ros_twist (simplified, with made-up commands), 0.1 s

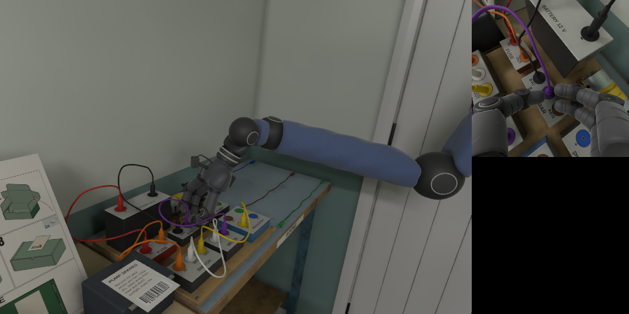R 943 -149 873, 43 25 -87, 51 -86 0, 14, tips 0 -20 159, 15 15 158, -15 18 160. Base. Camera 742 553 1304, 13 -94 -33, -98 -16 8

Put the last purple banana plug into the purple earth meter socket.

twist: {linear: {x: -0.021, y: -0.010, z: 0.034}, angular: {x: 0.00, y: 0.00, z: 0.00}}
gripper: {position: 0.022}
thumb: {thumb_x: 0.000, thumb_y: 0.000, thumb_z: 0.000}
index: {index_x: 0.000, index_y: 0.000, index_z: 0.000}
middle: {middle_x: 0.000, middle_y: 0.000, middle_z: 0.000}
cmd_vel: {linear: {x: 0.000, y: 0.000}, angular: {z: 0.00}}
